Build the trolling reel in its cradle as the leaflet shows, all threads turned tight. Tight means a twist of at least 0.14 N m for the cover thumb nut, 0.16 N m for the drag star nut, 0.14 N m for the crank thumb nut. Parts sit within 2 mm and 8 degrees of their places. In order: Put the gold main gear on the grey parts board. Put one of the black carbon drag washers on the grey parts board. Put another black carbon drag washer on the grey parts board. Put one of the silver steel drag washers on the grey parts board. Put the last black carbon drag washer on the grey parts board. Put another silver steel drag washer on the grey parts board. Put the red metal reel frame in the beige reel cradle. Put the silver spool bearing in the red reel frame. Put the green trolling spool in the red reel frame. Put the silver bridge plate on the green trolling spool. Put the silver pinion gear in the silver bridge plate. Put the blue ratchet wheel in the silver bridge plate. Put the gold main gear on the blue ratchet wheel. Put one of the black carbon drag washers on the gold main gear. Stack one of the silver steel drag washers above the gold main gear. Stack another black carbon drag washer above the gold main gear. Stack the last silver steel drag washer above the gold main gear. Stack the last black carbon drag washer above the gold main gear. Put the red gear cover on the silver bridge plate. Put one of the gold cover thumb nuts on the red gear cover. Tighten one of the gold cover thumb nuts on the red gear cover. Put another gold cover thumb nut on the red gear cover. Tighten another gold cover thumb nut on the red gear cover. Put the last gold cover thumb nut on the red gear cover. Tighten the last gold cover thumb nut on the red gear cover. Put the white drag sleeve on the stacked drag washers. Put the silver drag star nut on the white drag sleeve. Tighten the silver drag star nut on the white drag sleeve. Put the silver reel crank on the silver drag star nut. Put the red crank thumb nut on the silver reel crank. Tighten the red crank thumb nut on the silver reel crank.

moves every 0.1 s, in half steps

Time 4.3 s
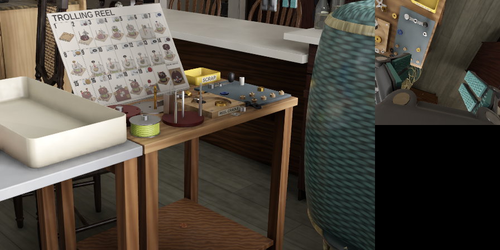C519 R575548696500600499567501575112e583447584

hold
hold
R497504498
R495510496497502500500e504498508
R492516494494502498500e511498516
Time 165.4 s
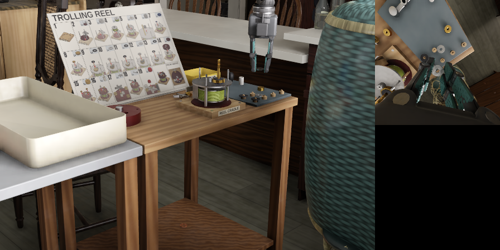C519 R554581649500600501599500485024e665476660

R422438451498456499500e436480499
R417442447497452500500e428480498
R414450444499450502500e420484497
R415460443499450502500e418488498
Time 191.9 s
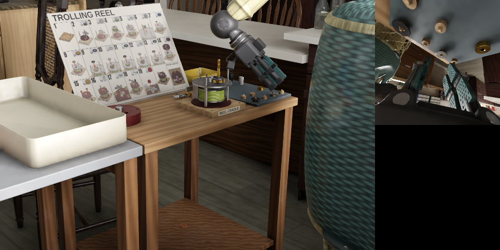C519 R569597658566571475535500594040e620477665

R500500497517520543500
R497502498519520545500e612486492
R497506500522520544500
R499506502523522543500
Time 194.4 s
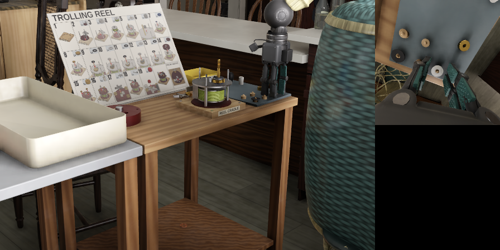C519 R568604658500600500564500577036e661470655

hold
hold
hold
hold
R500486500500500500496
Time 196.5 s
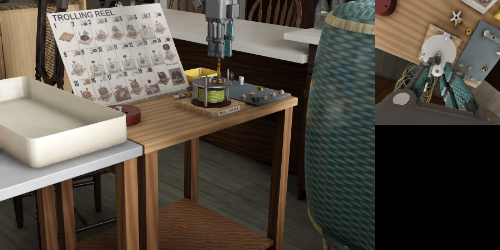C519 R523568629500600500564500577024e629453636

Re497502500
hold
R500500500
hold
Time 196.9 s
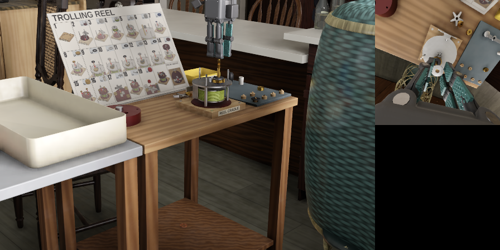C519 R523568629500600500564500577024e629453636

hold
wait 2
R500502497
R499504494
R499506494
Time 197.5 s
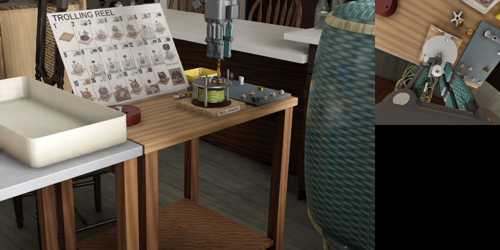C519 R523569628500600500564500577024e628453636

R500506497
R500508500
R500508500
R500508500
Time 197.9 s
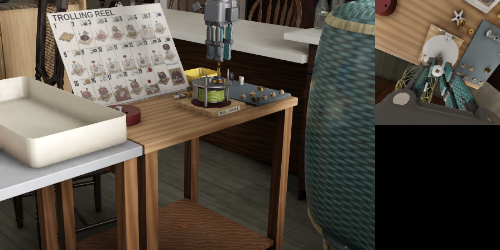C519 R522571628500600500564500577024e627453636

R501508498
R501510498
R498508499
R498504499
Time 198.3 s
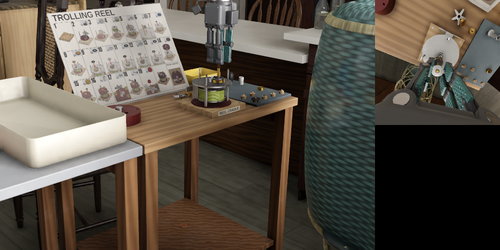C519 R523572628500600500564500577024e626454636

hold
hold
R500500500
R500502500
R500514500
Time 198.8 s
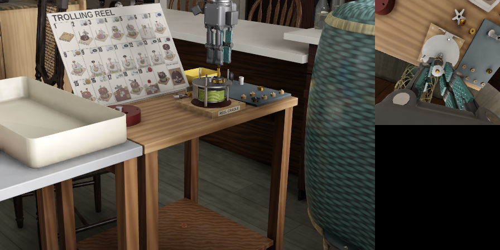C519 R523573628500600500564500577024e626454636

R500526500
R498538499e478506509
R498542499e476508509
R500534500e481506505
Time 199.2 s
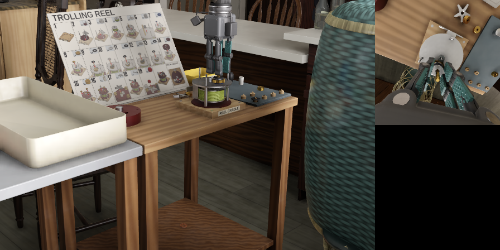C519 R522581628500600500564500577024e622455638

R500522500e488504503
R501512498e493502502
R500506500e496502502
Re499502502
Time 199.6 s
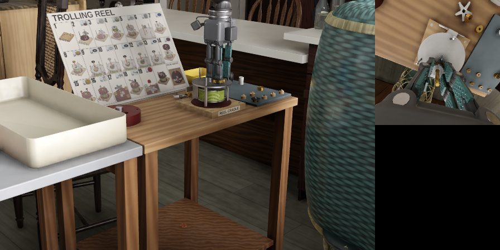C519 R523583628500600500564500577024e620455638

hold
hold
R500500500
hold
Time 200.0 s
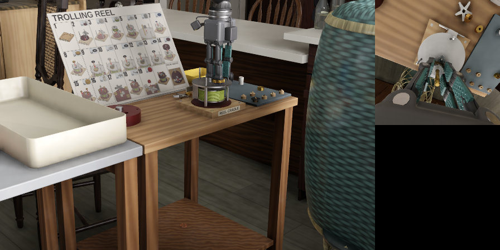C519 R522583628500600500564500577024e620455638

hold
hold
R498500499500500500510
R500500500500500500508
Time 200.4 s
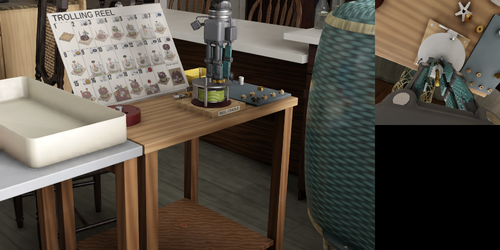C519 R522583628500600500564500577032e620455638

R500500500
hold
hold
hold
R500480500
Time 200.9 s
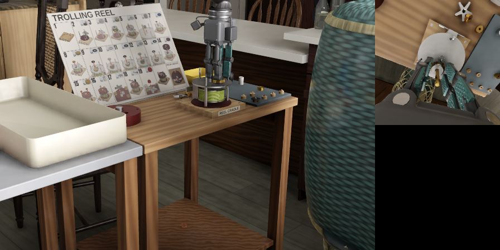C519 R523583628500600500564500577032e620455638

R501458498
R501434498
R503424500500500500507e542490492
R517436508e550494498
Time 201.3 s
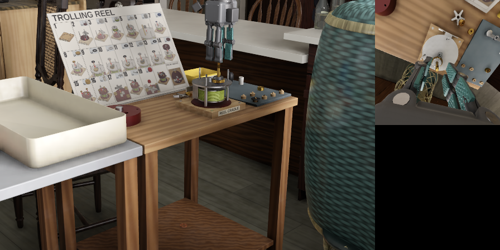C519 R523569628500600500564500577040e628453636

R538462516e558500504
R565496530e570508513
R582526537e576516523
R581556539e561520526
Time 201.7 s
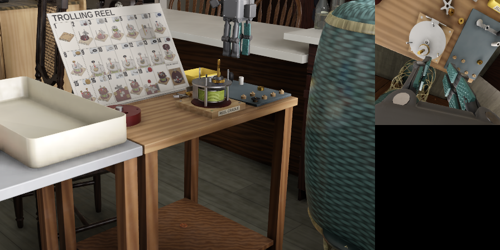C519 R538570635499600500564501577039e642455639

R569576532e536520525
R556590525e511518526
R547594521e493518525
R535586517e481514521
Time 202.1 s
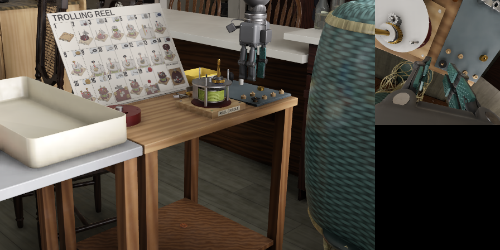C519 R549589641500600500564501577039e647459645

R524570511e475510516
R514550505e479506511
R508532503e482504507
R504514501e490502503
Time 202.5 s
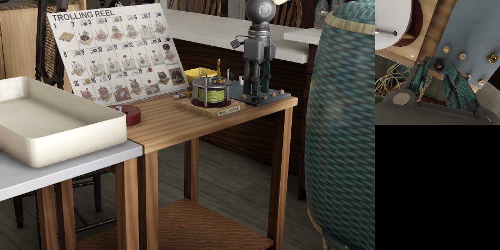C519 R552599642500600500564500577039e642461648

hold
hold
R500500500
hold
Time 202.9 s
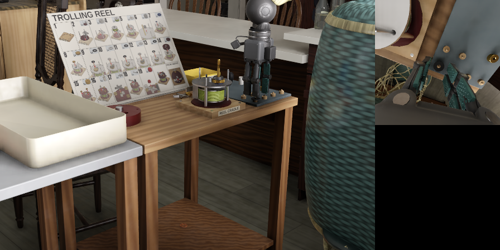C519 R552599642500600500564500577039e642461648

hold
hold
R499502504
R500508507
R501518506
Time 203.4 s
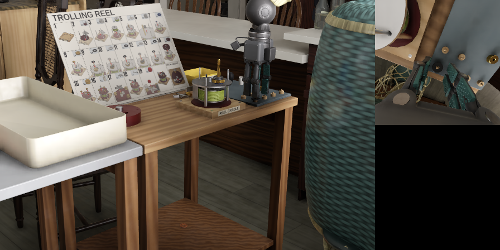C519 R552600643500600500564500577039e642461648

R500522503
R500520500
R500512500
R500506500
